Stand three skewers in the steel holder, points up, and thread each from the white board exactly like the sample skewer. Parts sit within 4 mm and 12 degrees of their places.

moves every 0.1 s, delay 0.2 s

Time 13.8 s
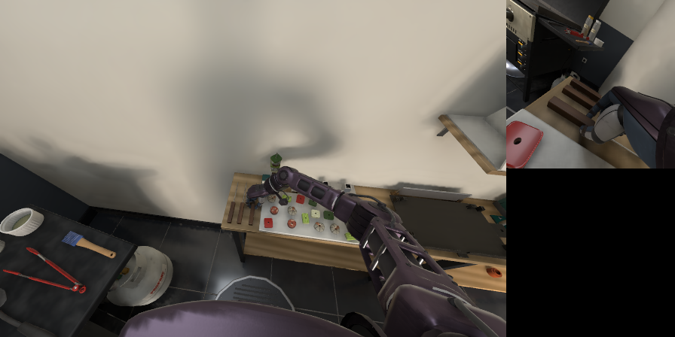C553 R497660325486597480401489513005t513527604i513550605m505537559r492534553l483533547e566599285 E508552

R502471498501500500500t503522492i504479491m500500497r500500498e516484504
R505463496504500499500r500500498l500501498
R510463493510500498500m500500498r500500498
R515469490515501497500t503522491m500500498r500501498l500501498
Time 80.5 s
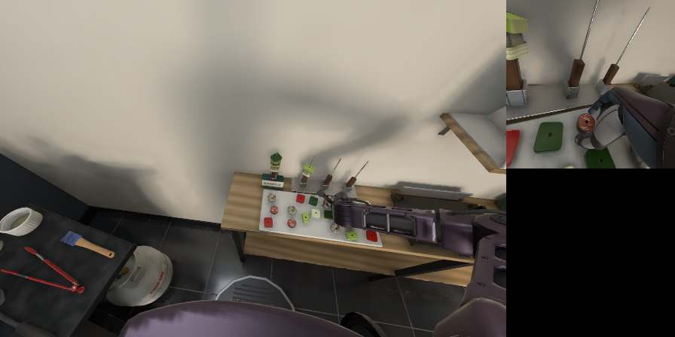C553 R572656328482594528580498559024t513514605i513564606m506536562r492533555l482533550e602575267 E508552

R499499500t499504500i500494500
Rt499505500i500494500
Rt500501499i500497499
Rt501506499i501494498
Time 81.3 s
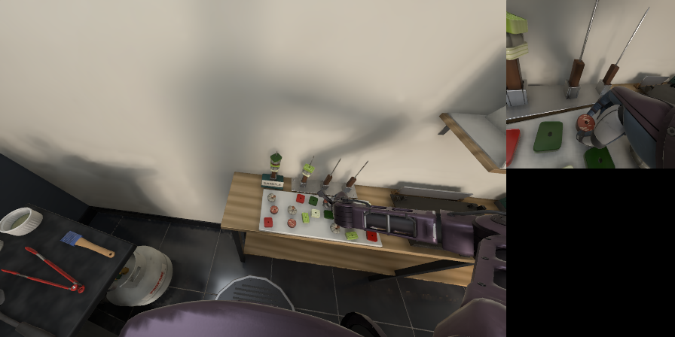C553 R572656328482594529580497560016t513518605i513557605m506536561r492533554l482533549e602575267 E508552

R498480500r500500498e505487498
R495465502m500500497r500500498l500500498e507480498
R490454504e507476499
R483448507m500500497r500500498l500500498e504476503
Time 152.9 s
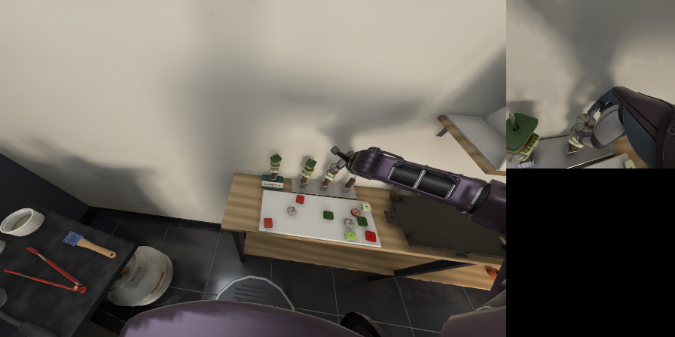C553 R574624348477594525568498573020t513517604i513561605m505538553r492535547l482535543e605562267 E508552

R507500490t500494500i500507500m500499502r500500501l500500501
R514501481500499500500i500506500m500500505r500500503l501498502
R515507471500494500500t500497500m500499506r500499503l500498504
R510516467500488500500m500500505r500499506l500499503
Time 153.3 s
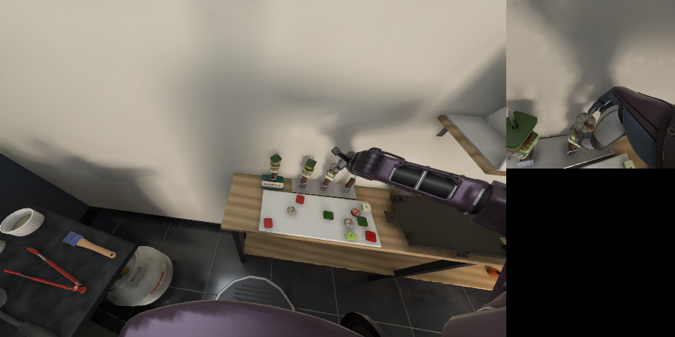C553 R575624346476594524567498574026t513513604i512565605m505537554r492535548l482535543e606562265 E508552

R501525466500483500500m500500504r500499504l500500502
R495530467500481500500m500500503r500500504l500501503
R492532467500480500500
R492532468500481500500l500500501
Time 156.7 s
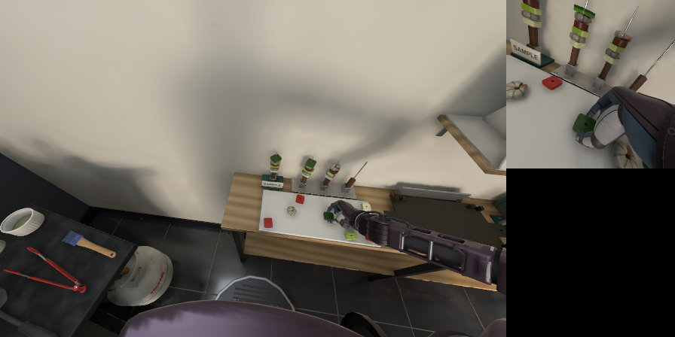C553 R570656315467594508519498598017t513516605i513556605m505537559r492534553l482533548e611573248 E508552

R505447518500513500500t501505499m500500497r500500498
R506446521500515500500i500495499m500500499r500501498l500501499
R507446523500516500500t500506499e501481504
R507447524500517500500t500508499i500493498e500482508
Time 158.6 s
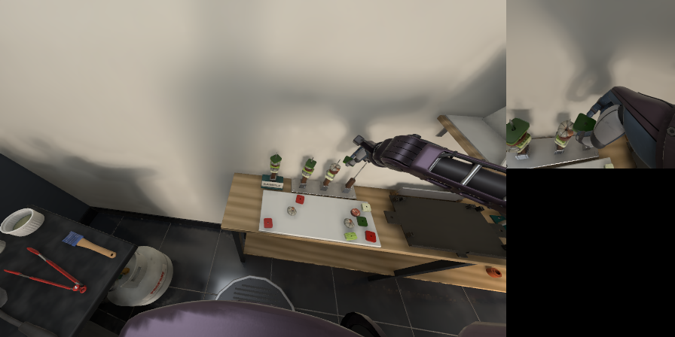C553 R578608342474594523562498579017t513517605i513556606m505537557r492535551l482534546e610554257 E508552

R487503513
R488502512
R492503508
R496505502
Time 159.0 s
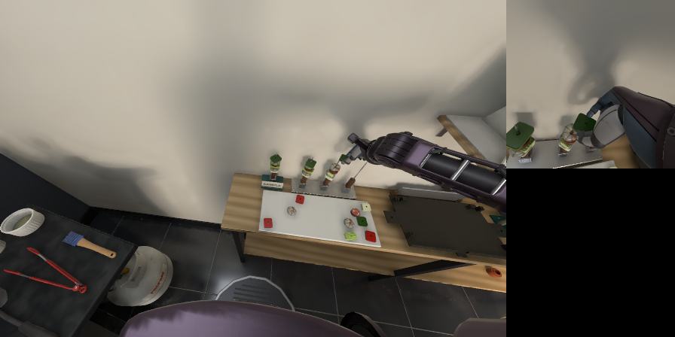C553 R576609346474594522562498579017t513517605i513556606m505537557r492535551l482534546e609555261 E508552

R499508499
R499511499
R499517500
R498523500e498508503
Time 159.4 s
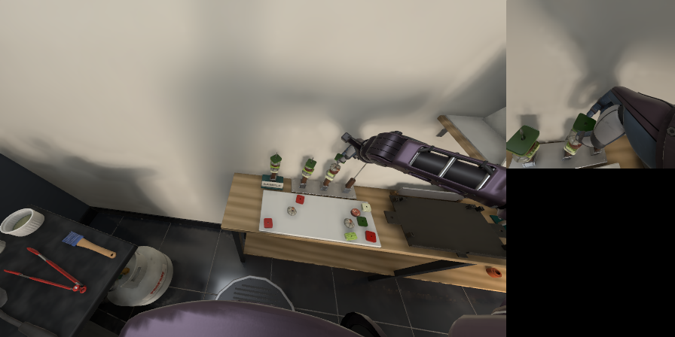C553 R574611348475594522562498579017t513517605i513556606m505537557r492535551l482534546e607556264 E508552

R498521499e498506503
R499515499
R499507499
hold
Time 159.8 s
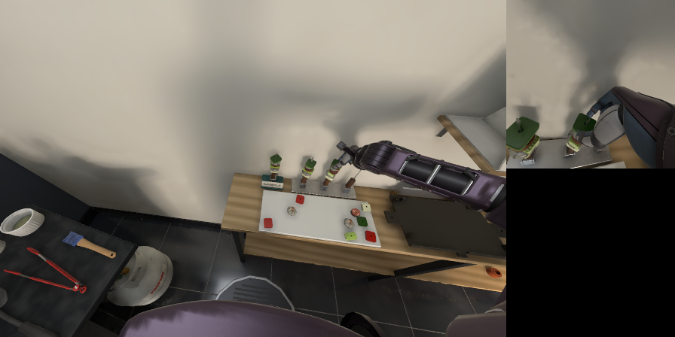C553 R574619348474594522562498579017t513517605i513556606m505537557r492535551l482534546e607559265 E508552

hold
Rt500504499i501496499
Rt500501500i500498500
Rt500499500i500501500
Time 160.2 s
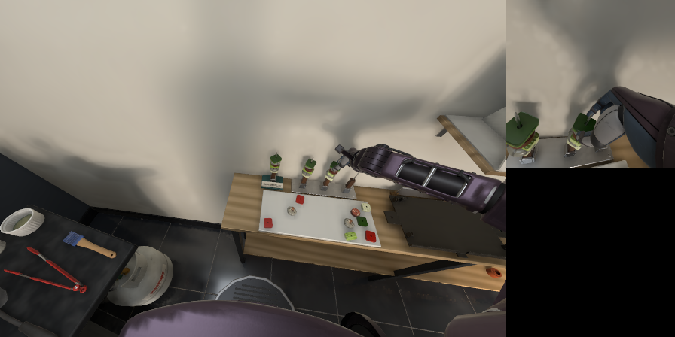C553 R574621348474594523562498579017t513517605i513556606m505537557r492535551l482534546e606560265 E508552

R500499498t500497500i500503500
R506495491t500495500i500505500
R514491482500499500500t500499500m500500501r500500501l500500501
R523494470500496500500t500493500i500510500m500500503r500500502
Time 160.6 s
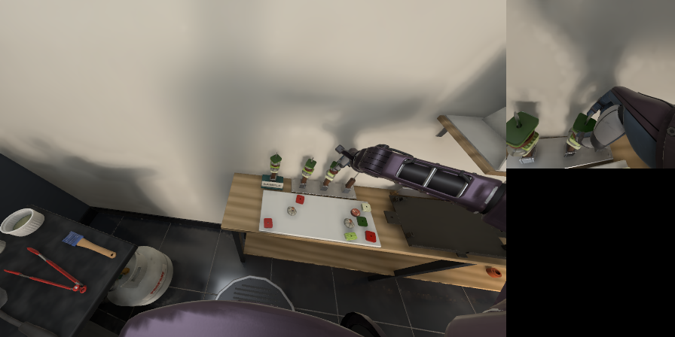C553 R574621347475594522562498579021t513514605i513558606m505537557r492535551l482534546e607560265 E508552

R528501461500492500500t500497500m500500504l500499502
R530511458500488500500i500506500r500500502l500499502
R530519459500486500500m500500502l500499502
R531526465500486500500t500501500r500500502
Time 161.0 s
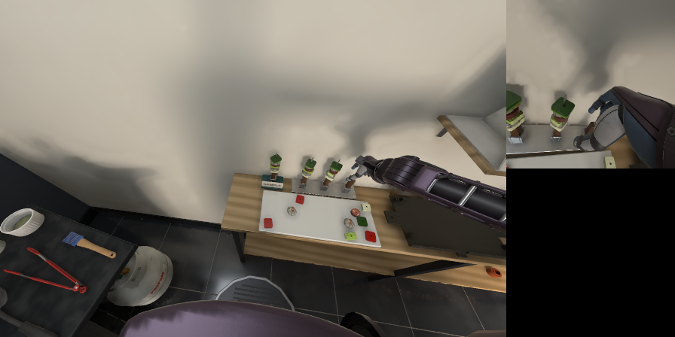C553 R584620335473594521556498583031t513509605i513568606m505537560r492535553l482533548e612558252 E508552

R532530472499486500500m500500501l500500501
R529529484500487500500
R525526493500490500500r500499501
R521524498500492500500
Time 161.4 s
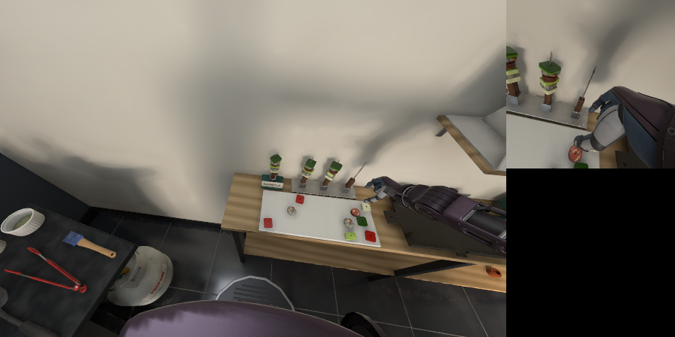C553 R596631322469594515538498592030t513510605i513569606m505536562r492535555l482533550e615558237 E508552

R518521500500493500500
R516518502500494499500
R515516504500495499500
R513516503500495500500
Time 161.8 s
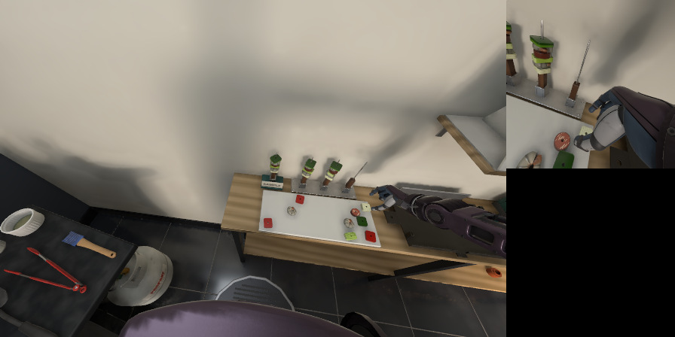C553 R605640321467594512528498596030t513510605i513569606m505537562r492534555l482533550e614559240 E508552

R512515503500495500500
R512514502501495500500
R509512502501496500500
R505508501
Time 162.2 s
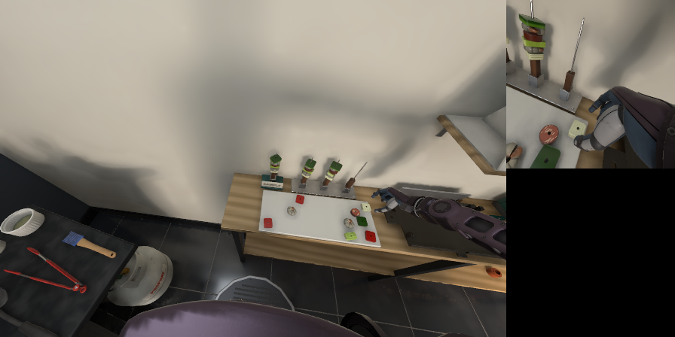C553 R611646322467594509522498598030t513510605i513569606m505537562r492534555l482533550e613566242 E508552

hold
hold
R499499499
hold
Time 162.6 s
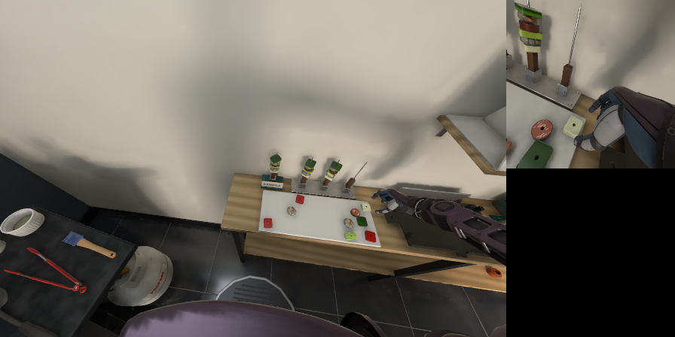C553 R614649323466594509519498598030t513510605i513569606m505537562r492534555l482533550e612570244 E508552

hold
R498500500
R492507502
R485514503
R486519503
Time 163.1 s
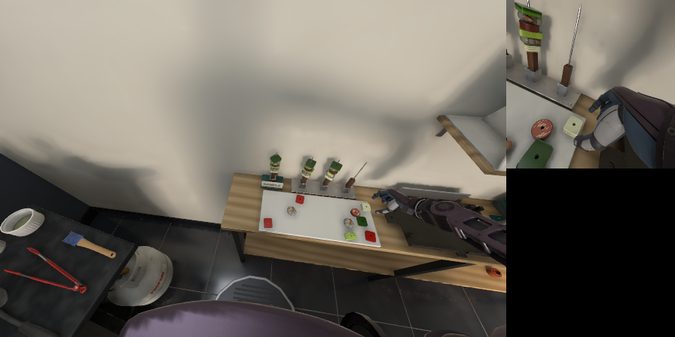C553 R614650323467594509519497598030t513510605i513569606m505537562r492534555l482533550e612570244 E508552

R492518501t500505500i500496500
R497511500
R499503500500499500500i500495500
Rt500504500i500494500
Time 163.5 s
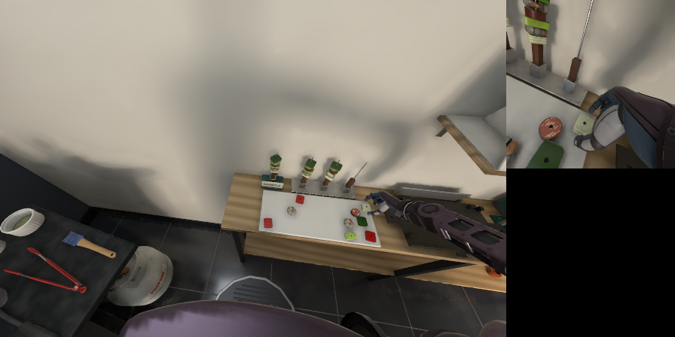C553 R610656323467594509519498598029t513511605i513568606m505537562r492534555l482533550e610575246 E508552

Rt500504500i500494500
Rt500504500i500493500
Rt500504500i500493500
Rt500501499i500497499
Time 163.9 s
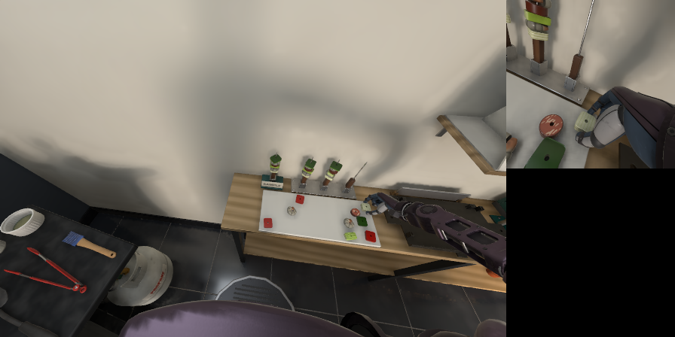C553 R610657324466594508518498598020t513516605i513561606m505537562r492534555l482533550e610576246 E508552

Rt500506499i501493498m500500499r500500499
Rt500510498i501490497m500500497r500500497l501500498
Ri501491498
Rt501511498m500500497
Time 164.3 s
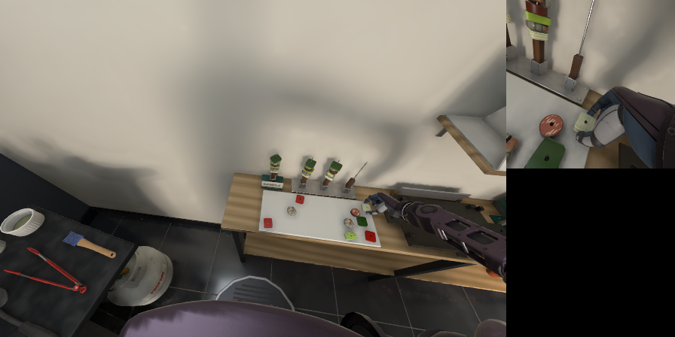C553 R610657324467594508518498598018t513517605i513558606m505537562r492534555l482533550e610576246 E508552

R498493500m500500497r500500498l501500498
R498481500i501491498r500500498
R497469501500502499500t501509498m500500497r500500498l500500498
R495462502499506499500
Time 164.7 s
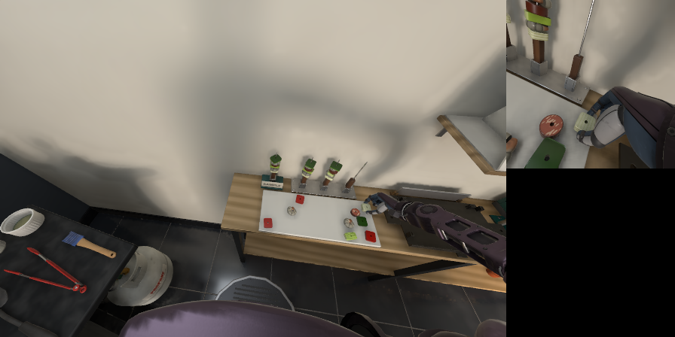C553 R610657323466594508518498598016t513518604i513558605m506537558r492534552l483533547e610575246 E508552

R493459504500509500500m500500498r500500498l500500498e507465493
R492460504500510501500m500500498r499500498e506470493
R491464504500511501500e504480490
R491466505500511500500
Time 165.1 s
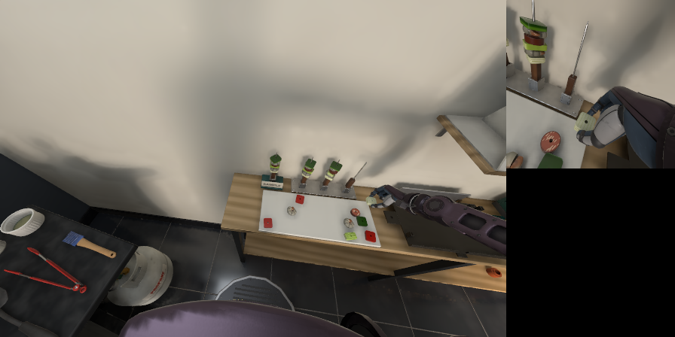C553 R608643325468594510525498597016t513519604i513558605m506537555r492534550l482533545e613563244 E508552

R491463506500512500500m500501499r500501499l500501499
R489456508500515500500
R488451513500517500500
R489453523500517499500
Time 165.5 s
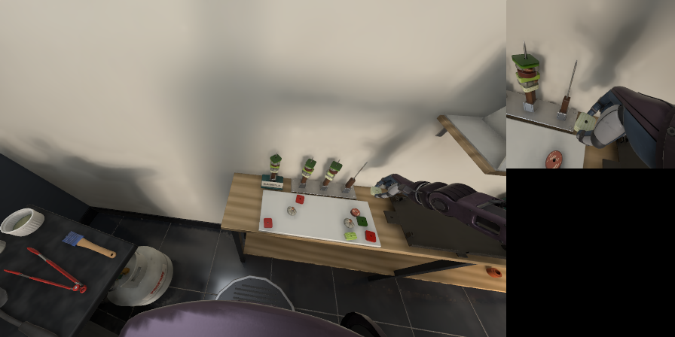C553 R605629327469594515539498592016t513519604i513558605m506537554r492534549l482533544e614557239 E508552

R491463528500513500500
R493477527500509500500t500509498r500501499l500501499
R496487520500505500500
R498495510
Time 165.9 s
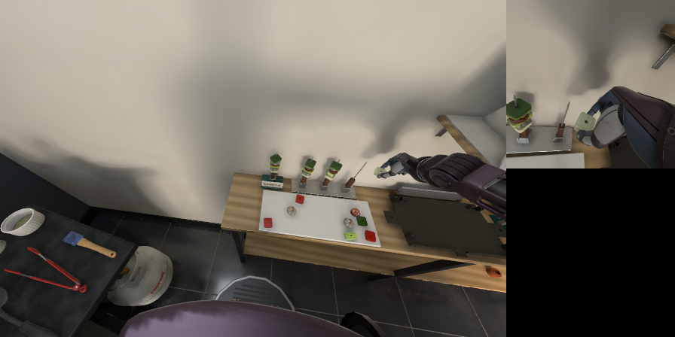C553 R602611335474594521558498582017t513519604i513558605m506538553r492534548l482534544e614554242 E508552

hold
hold
hold
hold
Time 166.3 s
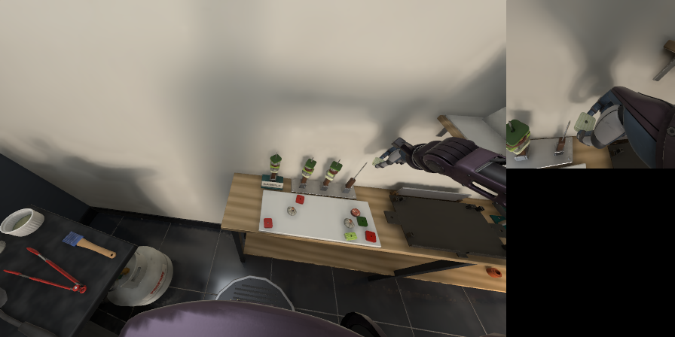C553 R601608340474594522561498579017t513519604i513558605m506538553r492535547l482535543e613553247 E508552

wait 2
R494500504
R489501508
R486502511
R486503511
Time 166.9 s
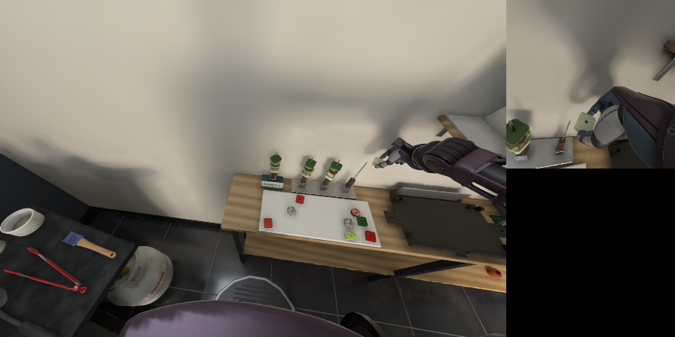C553 R600608340474594523561498579017t513519604i513558605m506538553r492535547l482535543e613553247 E508552

R491504507
R496505502
R499507499
R499511499
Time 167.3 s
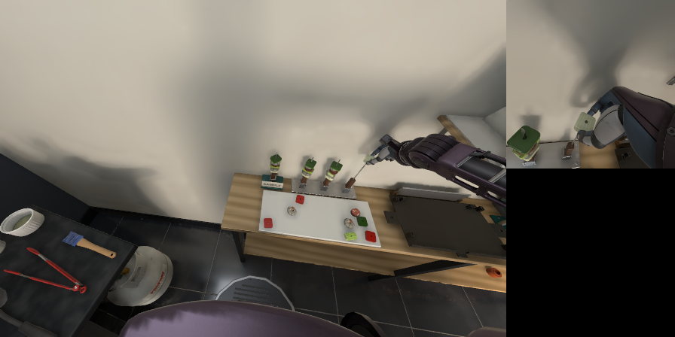C553 R596609344474594522561498579017t513519604i513558605m506538553r492535547l482535543e612554252 E508552

R498519500
R499527500e498506506
R499534499
R499536499
